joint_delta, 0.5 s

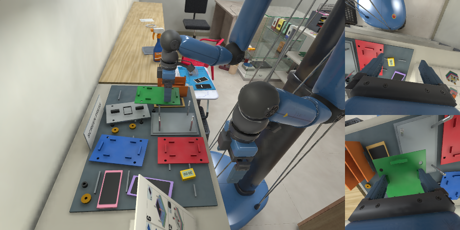R joints -20 3 108 0 -111 22, 426 -90 133, 1 0 -100, 3 100 0, 83. L joints 19 -22 137 0 -115 -19, 269 282 161, 0 0 -100, 0 100 0, 94. Torso joints 790. Base. Camera 470 555 593, -9 -73 -68, -100 6 6

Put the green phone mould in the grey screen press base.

R349456550502491630491 L499500500500500501500 B500500500
